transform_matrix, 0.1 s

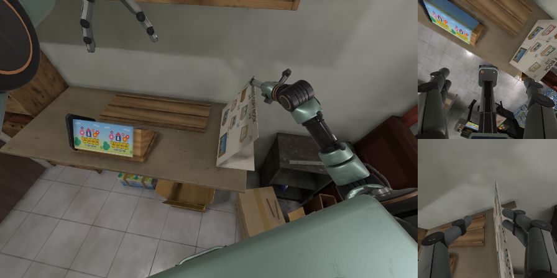R 630 -407 342, 86 -10 -49, -37 -78 -50, 53, tips 0 -36 145, 12 34 146, -12 35 146. L 622 41 588, 0 0 -100, 0 -100 0, 126, tips 0 75 145, 12 -74 147, -12 -74 147. Base. Camera 126 -24 771, 58 -19 -79, -31 -95 0
right matrix: 0.340 -0.371 0.864 0.630 -0.614 -0.783 -0.095 -0.407 0.712 -0.499 -0.494 0.342; gripper: 0.053; thumb: 0.000 -0.036 0.145; index: 0.012 0.034 0.146; middle: -0.012 0.035 0.146
left matrix: 1.000 0.003 -0.004 0.622 0.003 -1.000 0.001 0.041 -0.004 -0.001 -1.000 0.588; gripper: 0.126; thumb: 0.000 0.075 0.145; index: 0.012 -0.074 0.147; middle: -0.012 -0.074 0.147
base: 0.000 0.000 0.000

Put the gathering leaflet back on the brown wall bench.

right matrix: 0.340 -0.372 0.864 0.628 -0.615 -0.783 -0.095 -0.413 0.712 -0.499 -0.495 0.335; index: 0.012 0.033 0.146
left matrix: 1.000 0.002 -0.003 0.622 0.002 -1.000 0.004 0.039 -0.003 -0.004 -1.000 0.588
